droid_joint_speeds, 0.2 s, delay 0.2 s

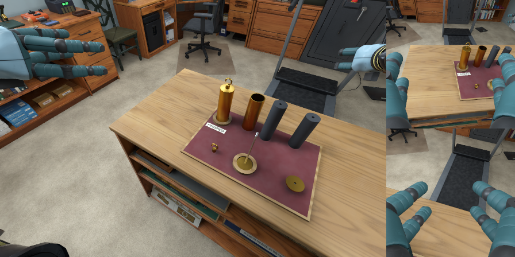R joints 89 56 -78 83 48 -51 130, 723 -362 310, 88 -12 -47, -8 -99 9, 54, tips 19 -35 131, 19 35 131, -19 35 131, -19 -35 131. L joints -5 59 57 141 -85 72 -77, 403 285 421, 84 -47 -29, -47 -88 7, 112, tips 19 66 131, 19 -66 131, -19 -66 131, -19 66 131. Torso joints 706. Camera 130 16 564, 66 13 -74, 20 -98 0

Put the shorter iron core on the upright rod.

[0.03, -0.45, 0.03, -0.61, 0.58, -0.82, -0.31, 0.52, 0.000, 0.000, 0.000, 0.000, 0.000, 0.000, 0.000, 0.000, 0.000, 0.000, 0.000, 0.000, 0.00, 0.00, 0.00, 0.00, 0.00, 0.00, 0.00, 0.00, 0.000, 0.000, 0.000, 0.000, 0.000, 0.000, 0.000, 0.000, 0.000, 0.000, 0.000, 0.000, 0.000]
